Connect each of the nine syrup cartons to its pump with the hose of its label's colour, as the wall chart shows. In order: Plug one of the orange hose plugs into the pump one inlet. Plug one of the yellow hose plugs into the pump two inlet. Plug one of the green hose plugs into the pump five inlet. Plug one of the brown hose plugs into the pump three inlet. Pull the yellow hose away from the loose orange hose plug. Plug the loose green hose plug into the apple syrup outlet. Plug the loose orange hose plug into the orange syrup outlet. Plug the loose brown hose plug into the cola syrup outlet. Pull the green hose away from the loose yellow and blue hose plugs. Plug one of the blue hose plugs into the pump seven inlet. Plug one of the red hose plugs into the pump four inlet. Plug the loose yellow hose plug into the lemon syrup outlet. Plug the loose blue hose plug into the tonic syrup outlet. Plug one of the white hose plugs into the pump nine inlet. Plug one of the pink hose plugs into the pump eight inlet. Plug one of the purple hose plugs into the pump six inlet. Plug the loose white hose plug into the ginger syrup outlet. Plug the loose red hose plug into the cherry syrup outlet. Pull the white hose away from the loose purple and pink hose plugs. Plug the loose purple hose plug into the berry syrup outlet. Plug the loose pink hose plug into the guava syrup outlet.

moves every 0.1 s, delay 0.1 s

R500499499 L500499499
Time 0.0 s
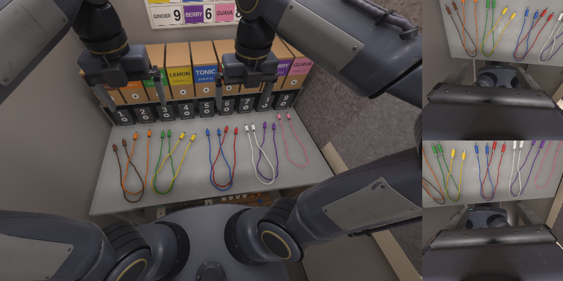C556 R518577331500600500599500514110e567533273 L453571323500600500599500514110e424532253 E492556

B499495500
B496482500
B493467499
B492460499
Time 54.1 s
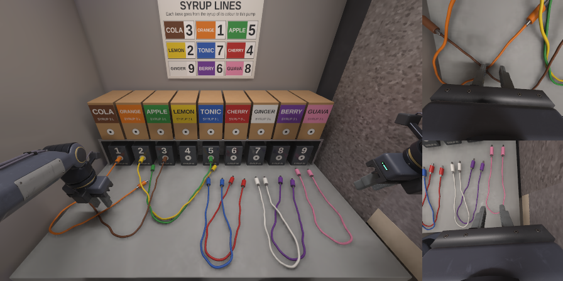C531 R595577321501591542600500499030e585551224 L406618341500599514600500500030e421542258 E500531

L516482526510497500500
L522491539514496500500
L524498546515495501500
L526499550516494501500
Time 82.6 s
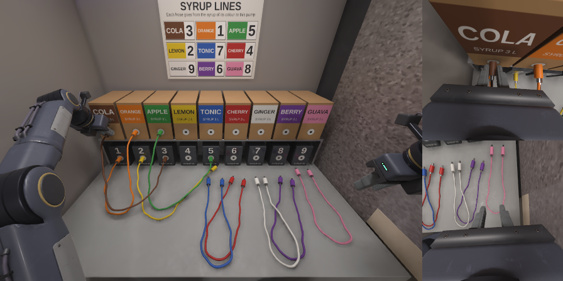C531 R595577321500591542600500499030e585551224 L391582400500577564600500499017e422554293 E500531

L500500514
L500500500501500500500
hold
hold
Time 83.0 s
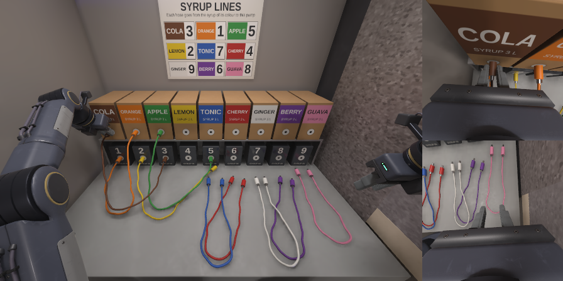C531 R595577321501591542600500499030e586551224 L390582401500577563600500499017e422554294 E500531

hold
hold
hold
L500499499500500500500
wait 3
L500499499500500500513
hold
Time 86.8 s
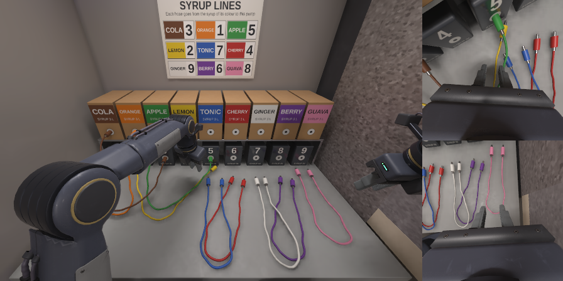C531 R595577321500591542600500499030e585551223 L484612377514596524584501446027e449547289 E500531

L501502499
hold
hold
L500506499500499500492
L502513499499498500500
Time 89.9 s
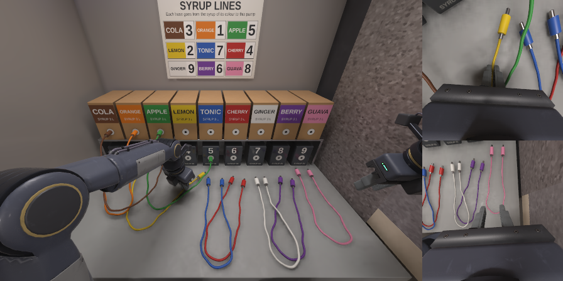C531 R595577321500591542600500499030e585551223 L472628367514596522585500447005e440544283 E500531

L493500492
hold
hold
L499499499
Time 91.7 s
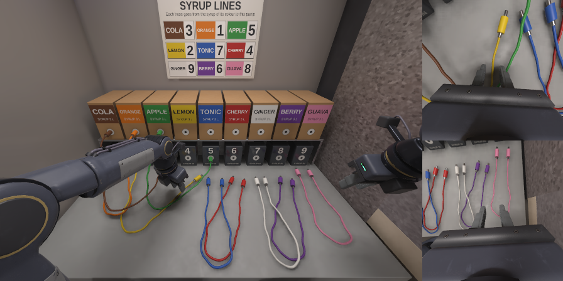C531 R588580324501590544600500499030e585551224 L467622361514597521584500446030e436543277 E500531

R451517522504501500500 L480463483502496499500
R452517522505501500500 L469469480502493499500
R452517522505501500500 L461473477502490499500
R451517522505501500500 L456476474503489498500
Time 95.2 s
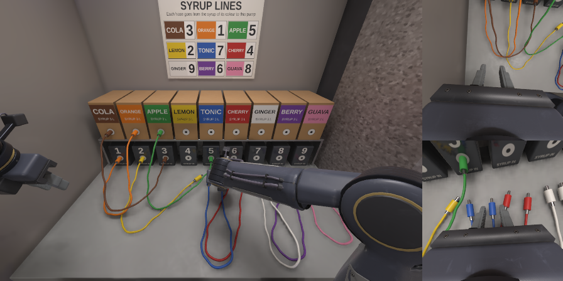C531 R511624372507577564599500490030e555544282 L402578322500590543600500499030e407553225 E500531

R501507501
R501502500
hold
hold
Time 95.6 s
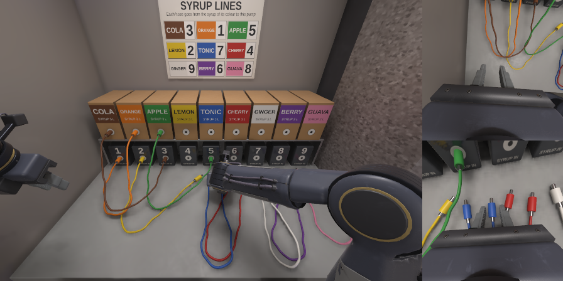C531 R511628373507577564599500490030e553545284 L402578323500590543600500499030e407553225 E500531

R501499499501500500470
hold
hold
hold
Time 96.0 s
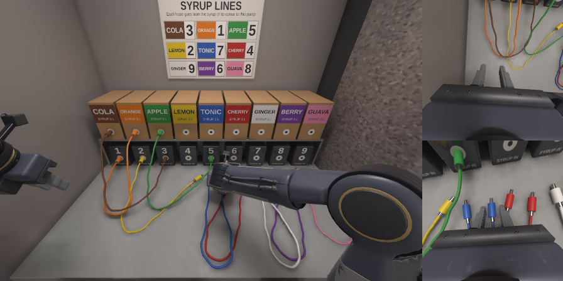C531 R511628373507576564599500490030e553545284 L402578323500590543600500499030e407553225 E500531

hold
hold
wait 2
R500493499
R502486500
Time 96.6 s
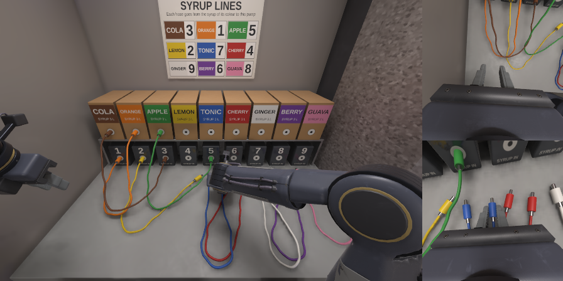C531 R511628373507576564599500490016e553545284 L402578323500590543600500499030e407553225 E500531

R508479502
R517478505500499501500
R531482511500498501500
R543489516500497500500
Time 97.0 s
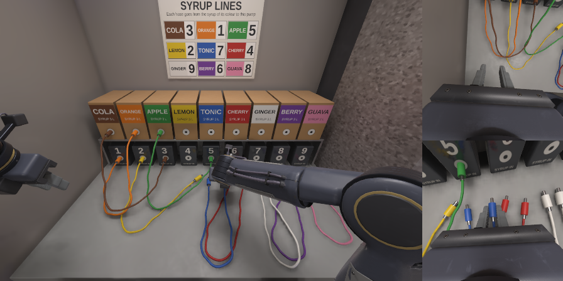C531 R514620374506576564600500490016e557544281 L402578323500590543600500499030e407553225 E500531

R550495518501497500500
R553497519501497500500
R553498519501497500500
R551498520501497500500
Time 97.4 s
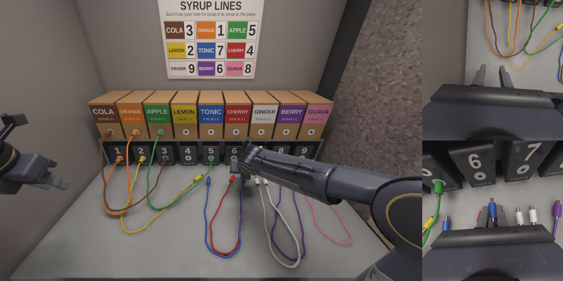C531 R531618381503576565600501494016e566545279 L402578323500590543600500499030e407553225 E500531

R540498520501497500500
R530499519
R517501515500499500500
R506501510
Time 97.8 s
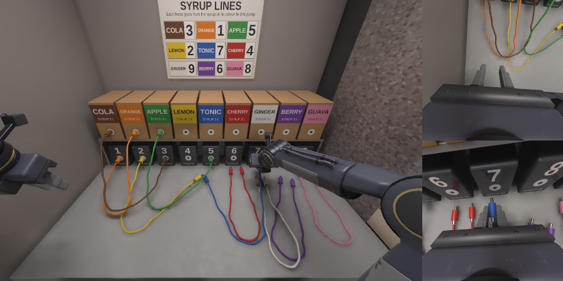C531 R551617390501576565600501498016e572547281 L402578322500590543600500499030e407553225 E500531

R501500505
hold
hold
hold
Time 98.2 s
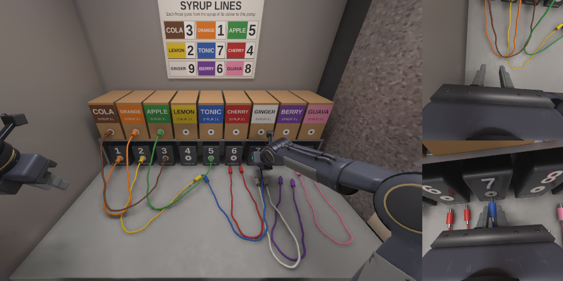C531 R553618393500576565600501499016e573549283 L402578322500590543600500499030e407553225 E500531

hold
hold
R500499499
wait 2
R500499500501499500500
R499499503502499499500
R499499504502499499500
R500499505
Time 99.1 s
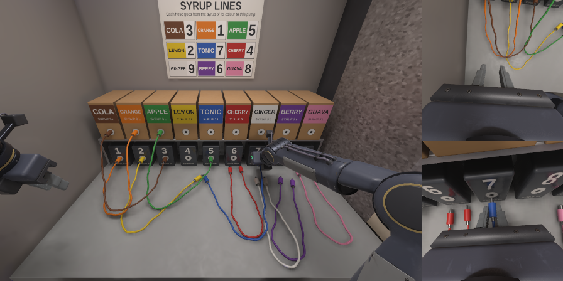C531 R552617394500575566600500500016e573549283 L402578322500590543600500499030e407553225 E500531

R501499505
R500499505
R500499505
R500499506
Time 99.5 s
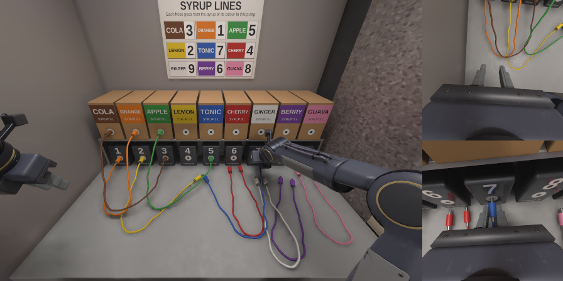C531 R552617397500575567600500500016e572549285 L402578323500590543600500499030e407553225 E500531

R499500506
R499500507
R499499507
R499500509
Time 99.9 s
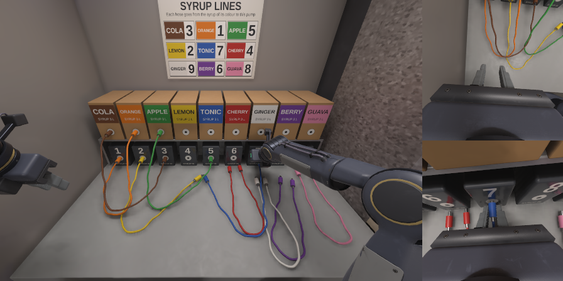C531 R552617398501575567600499500016e572550287 L402578323500590543600500499030e407553225 E500531

R500500510
R500500512
R499499510
R499499513
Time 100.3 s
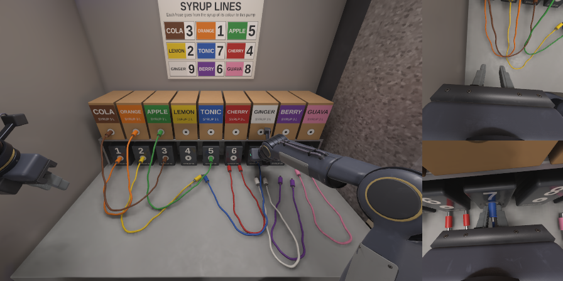C531 R552617400500575566600500500016e572551289 L402578323500590543600500499030e407553225 E500531

R499499514
R500500501501500500500
R500500501503500500500
hold
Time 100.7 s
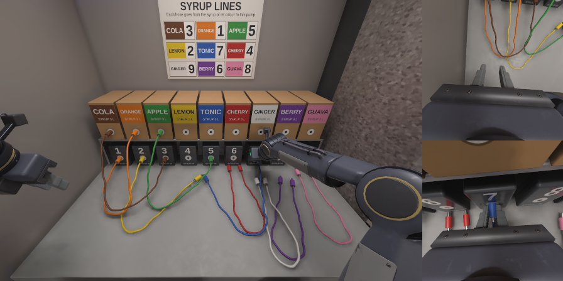C531 R552617400501576565600499500016e572551290 L402578323500590543600500499030e407553225 E500531

R499500502501499501500
hold
hold
R500500500500500500500
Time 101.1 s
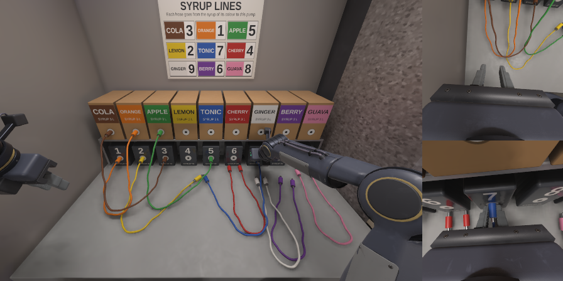C531 R552617400500575566600500500016e572551289 L402578323500590543600500499030e407553225 E500531

hold
hold
hold
R500499499
hold
hold
hold
R500499499500500500514
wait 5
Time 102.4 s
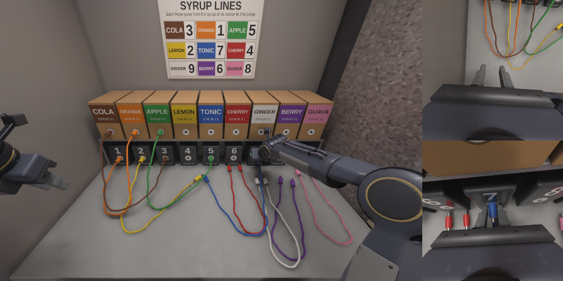C531 R552617400500576565600500500029e572551288 L402578322500590543600500499030e407553224 E500531

hold
hold
R500494496502500500500
R498489491503499500500
R490484484
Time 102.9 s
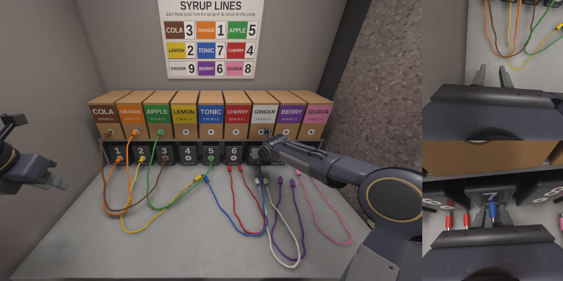C531 R552617399500575566600500500030e572550288 L402578322500590543600500499030e407553224 E500531

R480484480
R465488481499499500500
R453493482499498500500
R448498484499498500500
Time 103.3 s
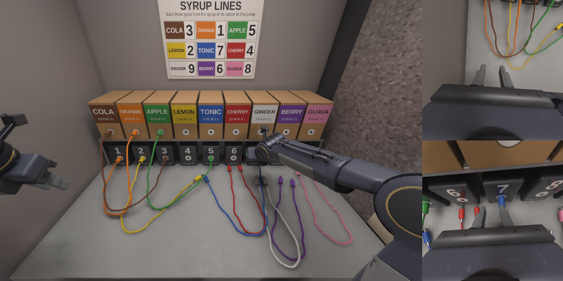C531 R544611392499574567600500501030e570547282 L402578322500590543600500499030e407553225 E500531

R451498486499498501500
R461498489
R476499493
R488500496
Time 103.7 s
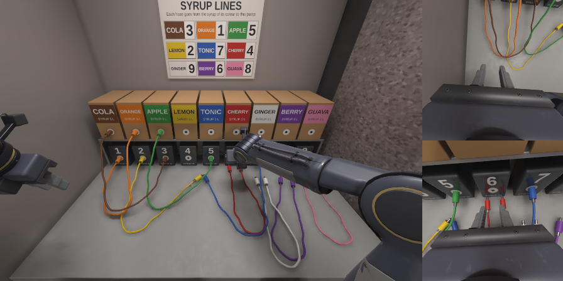C531 R524610387497575566600500504030e563546282 L402578323500590543600500499030e407553225 E500531

hold
hold
hold
R501506504
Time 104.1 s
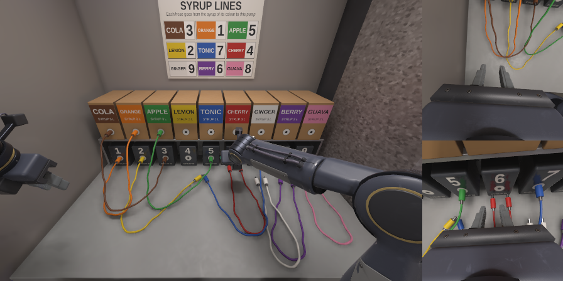C531 R521610386497575566600500504030e562546283 L402578323500590543600500499030e407553225 E500531

R500514509499500500500
R500524514498500499500
R501529517
R501529515499501500500
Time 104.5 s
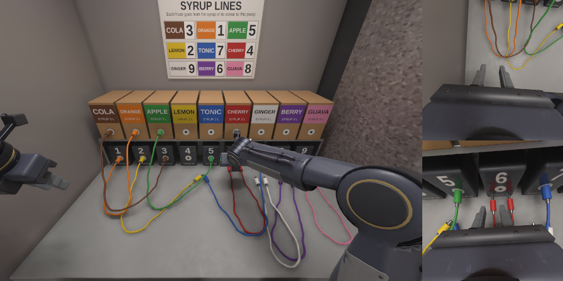C531 R520616390497576565600500504030e560547287 L402578322500590543600500499030e407553225 E500531

R500522510
R500514505
R501509502
R501504500
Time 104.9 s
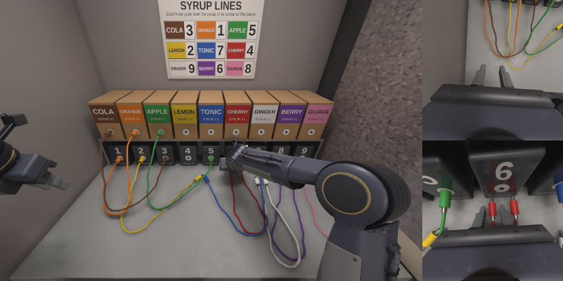C531 R521627395498577564600500503030e557551294 L402578322500590543600500499030e407553224 E500531

hold
hold
R500499499500500500470
hold
hold
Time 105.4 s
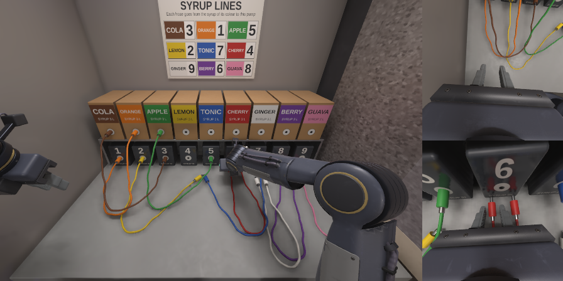C531 R521627395498577564600500503030e557551294 L402578322500590543600500499030e407553225 E500531

hold
hold
hold
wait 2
R501495496
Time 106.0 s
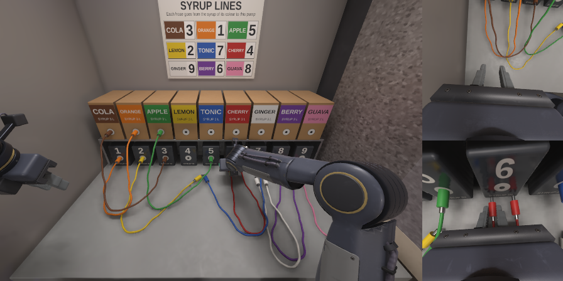C531 R520627395498577564600500503016e557551294 L402578322500590543600500499030e407553225 E500531

R501490491
R499480486
R496473483
R489468484
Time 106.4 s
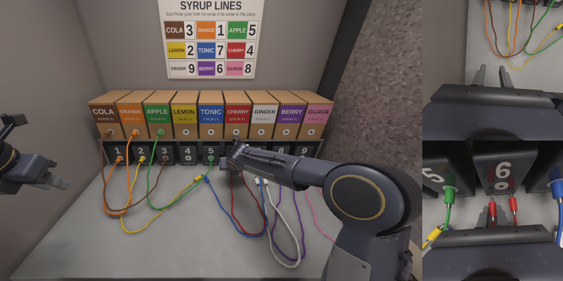C531 R520622391498576564600500503016e558549291 L402578322500590543600500499030e407553224 E500531

R480469489
R468475495500501500500
R460484499
R452492501500501500500
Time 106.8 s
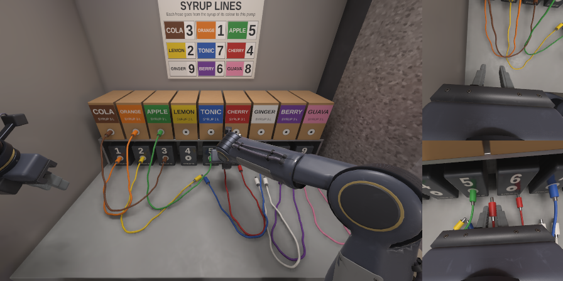C531 R510610388499577564600500502016e556547287 L402578322500590543600500499030e407553225 E500531

R450497501
R449499501500501500500e468511517
R450501501
R456507502
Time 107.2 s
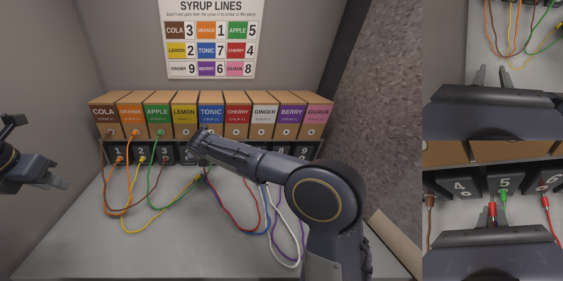C531 R488609388500577564600500501016e543550294 L402578322500590543600500499030e407553225 E500531

R460513502
R472516506501501501500
R482515509
R492509509500500500500
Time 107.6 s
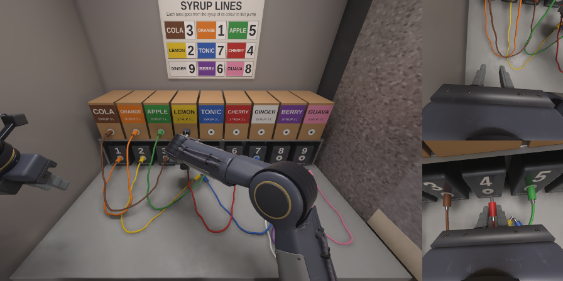C531 R473615391500577564600500500016e530556299 L402578322500590543600500499030e407553224 E500531

R498504507
hold
hold
hold
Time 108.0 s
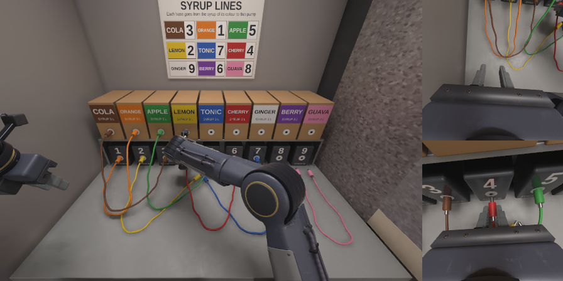C531 R472617393500577564600500500016e527559302 L402578322500590543600500499030e407553224 E500531

hold
R501499500
R501499502
R500499504501501501500
R500499505
R501499505501500500500
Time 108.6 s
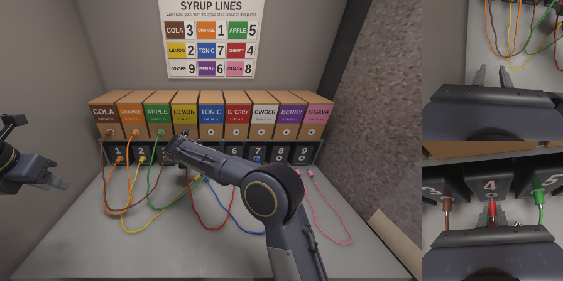C531 R472617395500577564600500500016e527560302 L402578322500590543600500499030e407553224 E500531

R501499505
R501499505
R501499505
R501499507
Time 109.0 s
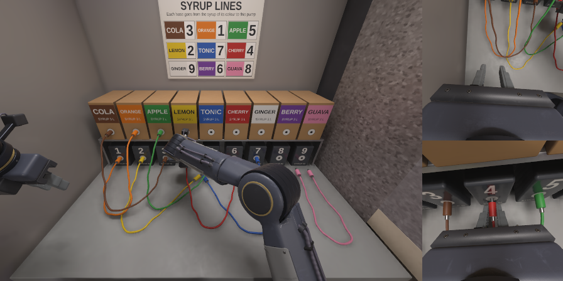C531 R472617397500576564600500500016e526561304 L402578322500590543600500499030e407553225 E500531

R501499508
R501499508
R501499510
R501499511
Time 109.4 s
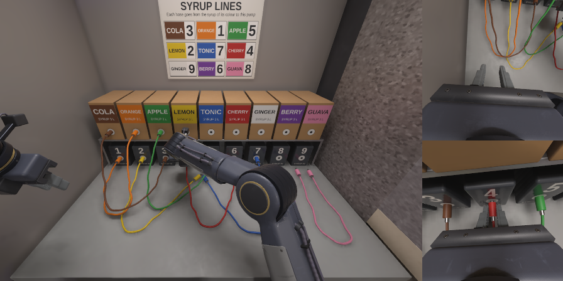C531 R472617398501577564600500499016e525563305 L402578323500590543600500499030e407553225 E500531

R501499512
R501499512
R501499514
R501500501501500500500
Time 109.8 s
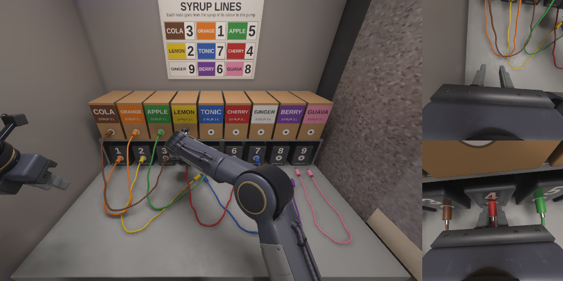C531 R471617400501578563600500499016e525564307 L402578323500590543600500499030e407553225 E500531

R501500501502500501500
hold
hold
hold
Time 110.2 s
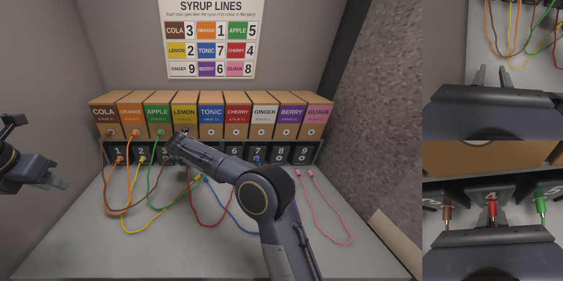C531 R472617399501577564600500499016e525563306 L402578323500590543600500499030e407553225 E500531

hold
R501499499500500500500
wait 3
R501499499500500500513
hold
hold
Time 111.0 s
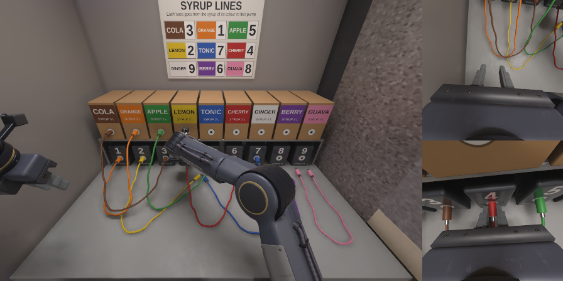C531 R472617399501577563600500499016e525563305 L402578322500590543600500499030e407553224 E500531

hold
hold
hold
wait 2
R501495497501500501500
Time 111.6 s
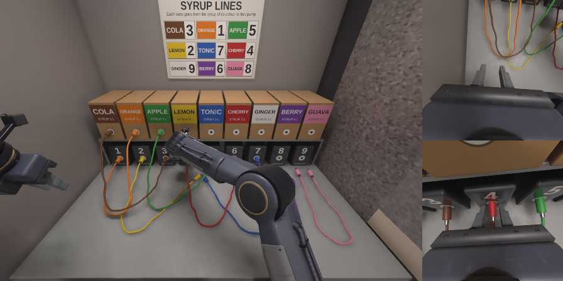C531 R472617399501577563600500499029e525563305 L402578322500590543600500499030e407553224 E500531

R501491493502500501500
R502486487502502500500
R502484482501505500500
R503486480500509500500
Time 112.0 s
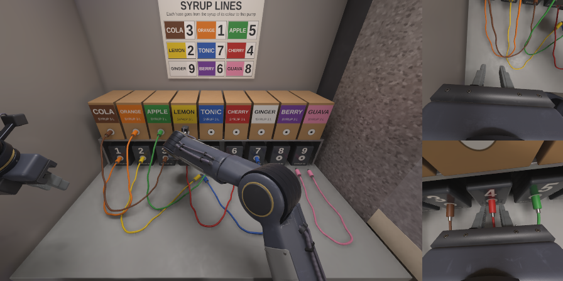C531 R472613396502576565600500497029e526560303 L402578322500590543600500499030e407553224 E500531

R505492480500512500500
R506496481500515501500
R506498481500517501500
R506499482500517500500
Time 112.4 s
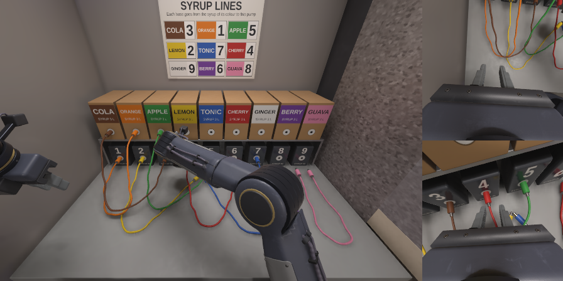C531 R474610388513576564598501479029e524557297 L402578322500590543600500499030e407553225 E500531

R506499481500517500500
R507499481500517500500
R507499481500517500500
R506499482500516500500
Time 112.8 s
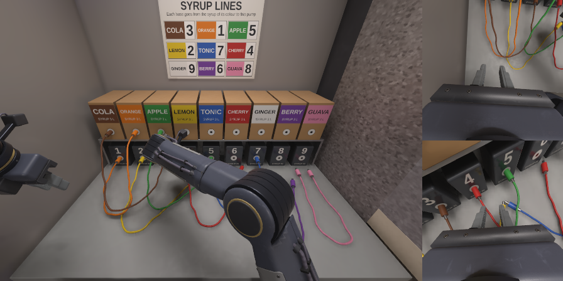C531 R476610380528576558589501455029e518557294 L402578322500590543600500499030e407553225 E500531

R505499483500515500500
R504499487500511500500
R503500492500507500500
R502500496
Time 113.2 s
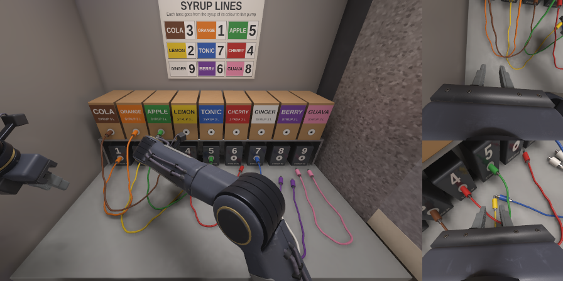C531 R477610374538576553580501440029e514558292 L402578322500590543600500499030e407553225 E500531

hold
R501499499
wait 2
R503503501498501502500
R505507504495501504500
